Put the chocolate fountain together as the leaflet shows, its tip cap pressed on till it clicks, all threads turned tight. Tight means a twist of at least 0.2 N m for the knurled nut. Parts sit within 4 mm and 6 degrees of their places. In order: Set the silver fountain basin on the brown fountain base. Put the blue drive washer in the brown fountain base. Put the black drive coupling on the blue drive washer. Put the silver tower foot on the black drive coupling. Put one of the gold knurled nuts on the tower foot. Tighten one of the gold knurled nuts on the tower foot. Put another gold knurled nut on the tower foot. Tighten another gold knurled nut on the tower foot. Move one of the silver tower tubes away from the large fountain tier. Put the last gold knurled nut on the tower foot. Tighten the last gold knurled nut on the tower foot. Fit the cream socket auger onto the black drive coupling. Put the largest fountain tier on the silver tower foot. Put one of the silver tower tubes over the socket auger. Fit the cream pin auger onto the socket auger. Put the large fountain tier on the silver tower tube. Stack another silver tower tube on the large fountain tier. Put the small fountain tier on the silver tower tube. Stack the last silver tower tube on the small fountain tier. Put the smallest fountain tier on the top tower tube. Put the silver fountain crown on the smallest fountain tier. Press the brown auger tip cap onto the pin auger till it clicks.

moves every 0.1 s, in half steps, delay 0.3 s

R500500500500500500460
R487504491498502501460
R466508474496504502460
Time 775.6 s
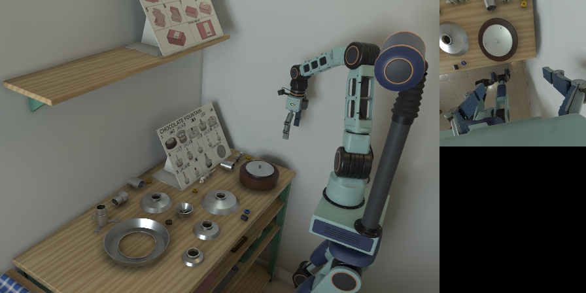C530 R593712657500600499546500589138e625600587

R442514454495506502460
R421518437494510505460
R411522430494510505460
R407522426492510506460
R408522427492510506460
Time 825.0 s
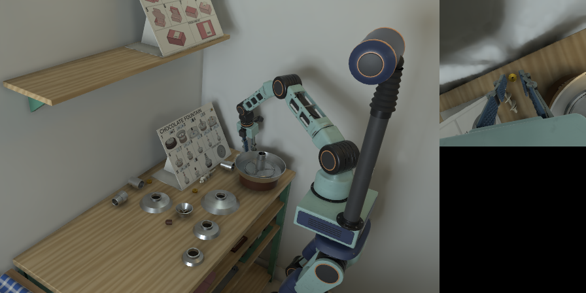C530 R556768709519596520572500431035e575648632

R500528500
hold
R500500500500500500500
hold
hold
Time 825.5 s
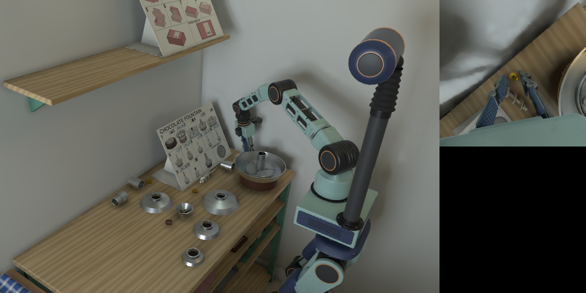C530 R555770710523596515554500416035e572655633

R500510500
R498520501
R498524501
R500520500
R499512498
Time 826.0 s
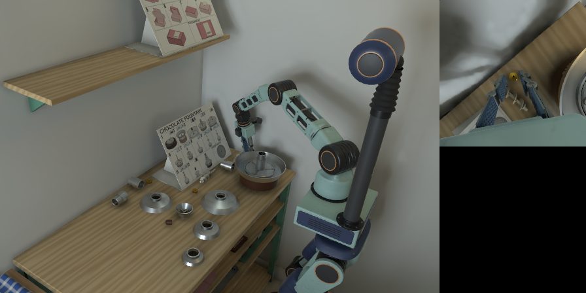C530 R555772709523596514554500416035e572657634

hold
R500500500
hold
R500500500500500500477
hold
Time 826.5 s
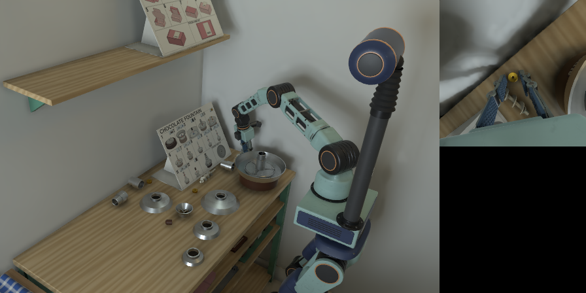C530 R554775709523596514554500416035e571659634

hold
hold
hold
hold
hold
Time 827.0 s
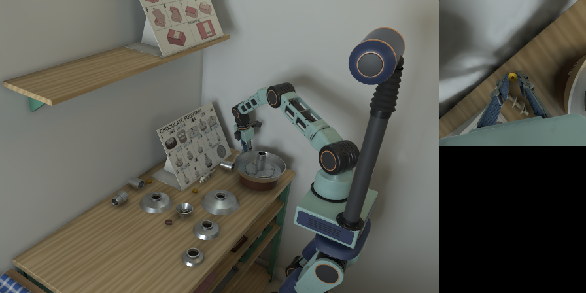C530 R554775710523596514554500416024e571659634

hold
R500474500
R500444500
R500414500e516446487
R502398499e518440483
R502386499e516438480
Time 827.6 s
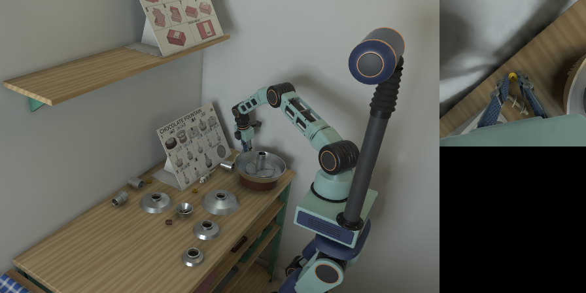C530 R554772710523596515554500416023e572654633

R502382499e517442477
R501384493e515444474
R501394481499498498500e516442466
R500422445499488498500
R503456409499482498500
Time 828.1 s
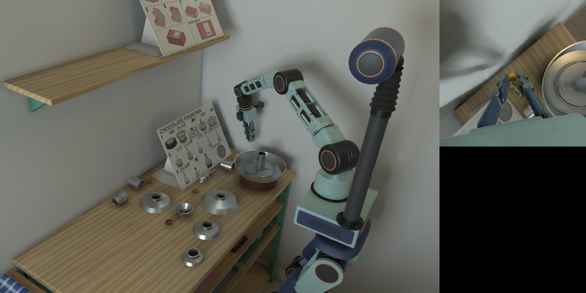C530 R555742709522596515554501416023e577637627

R503480389500478500500
R504492382498476501500
R505500383497478499500
R503502384497478499500
R503502384497476499500
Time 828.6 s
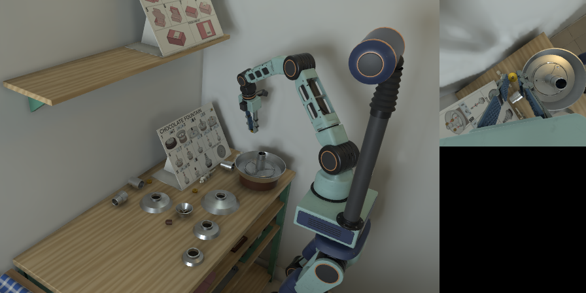C530 R555728692521596518564501423023e581619612

R505504383497476499500
R505524392499480498500
R502550412499484498500e502490478
R499576448497490499500
R500588484
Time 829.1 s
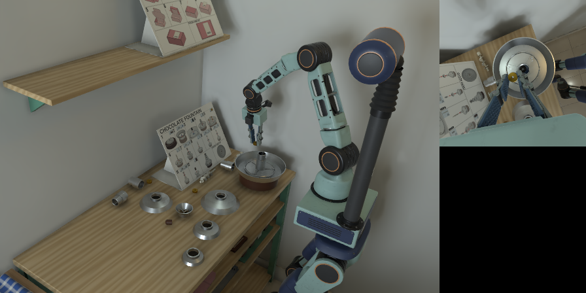C530 R556728657515596523581501441023e588603590

R500578500
R500556500
R500526500
R500508500
hold
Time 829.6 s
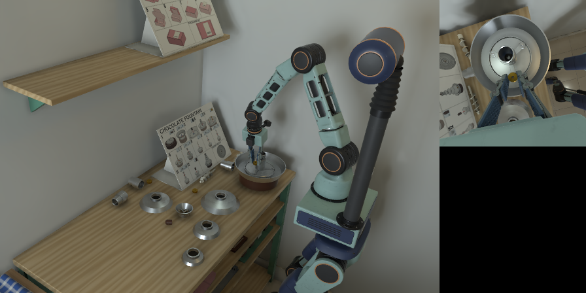C530 R556748648515596522584499446023e580609595

hold
R500502500
R500504500499500498500
R500506500
R499508498497500499500
R500510500
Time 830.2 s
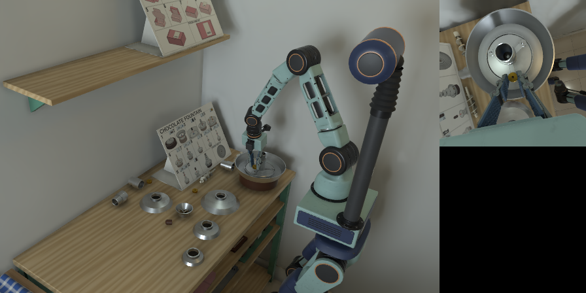C530 R556750648515596523584500446023e579610596

R500510500
R500508500
R500508500
R500510500
R500510500
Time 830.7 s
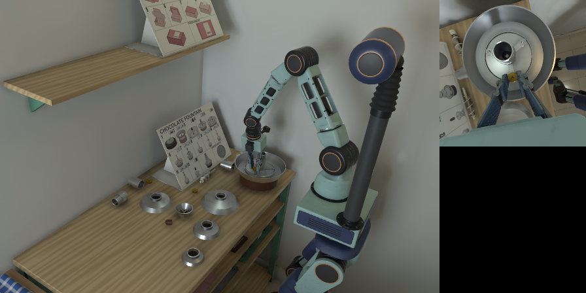C530 R556753648515596521584499446023e578611597

R500510500
R500508500
R500500500
hold
hold
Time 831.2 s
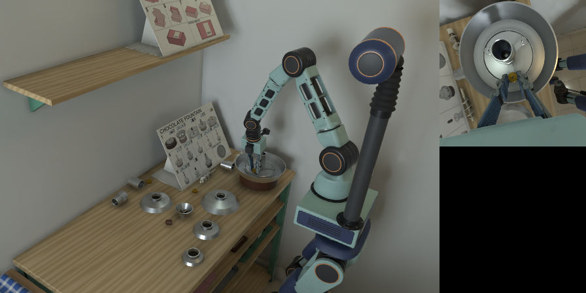C530 R556755648515596522584499446023e576612598

hold
hold
hold
R499500498500500500513
hold
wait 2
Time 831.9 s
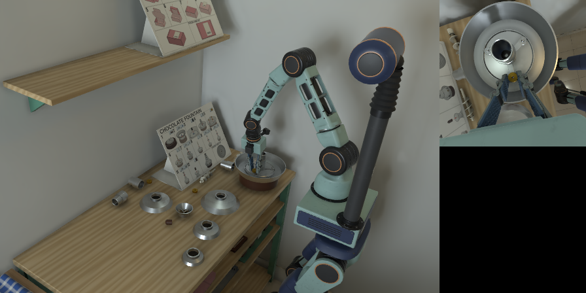C530 R556755648515596522584499446024e576612598

R499494503
R501474502496500502500
R503464501491500505500
R503476501482500512500
R502498504476500518500
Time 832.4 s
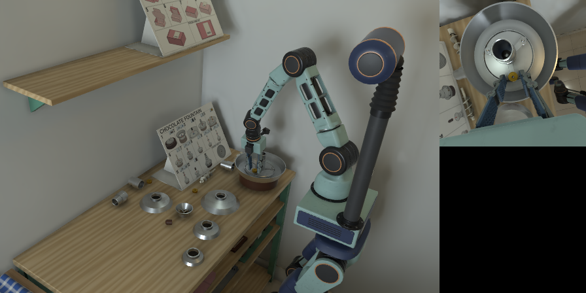C530 R556753648515597521584499446037e578611598

R503508505476500518500
R502516504478500514500
R500528500487500509500
R498532501
R500518500
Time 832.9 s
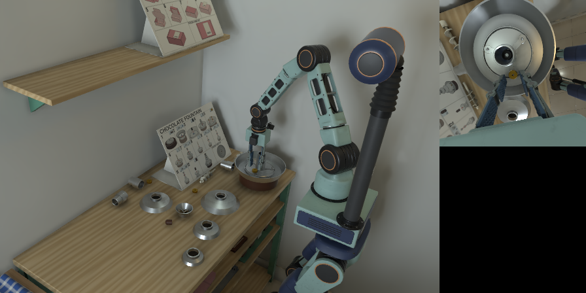C530 R557751648502600502584499446037e592611608

R502506499
hold
R500500500
R498498501500500500476
hold
